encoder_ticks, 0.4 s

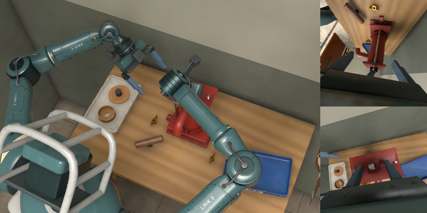R joints 98 18 -85 92 -108 84 64, 546 -9 267, 49 9 -87, 18 -98 0, 62. L joints 83 46 -75 84 -59 73 124, 525 128 245, -1 -71 -71, 100 -1 0, 110. Torso joints 248. Base. Camera -92 -484 1532, 36 35 -86, 58 -81 -9
3166,2258,1079,3097,814,3004,2774,62,2997,2570,1197,3006,1373,2878,3461,110,248,0,0,2048

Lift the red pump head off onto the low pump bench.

3159,2257,1074,3092,809,2996,2768,22,2997,2570,1197,3006,1373,2878,3461,110,248,0,0,2048
